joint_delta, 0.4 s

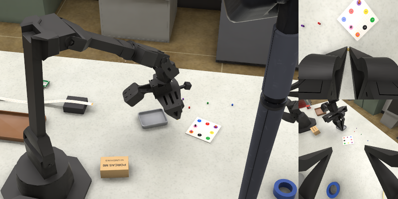R joints 60 -5 118 28 14 148, 279 -48 195, 31 76 -58, 92 -38 0, 66. L joints 41 7 119 10 42 149, 333 202 48, 9 -23 -97, -91 -42 2, 4. Camera -637 39 967, 73 18 -66, 23 -97 -1

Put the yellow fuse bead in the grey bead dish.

L424461558499484497496
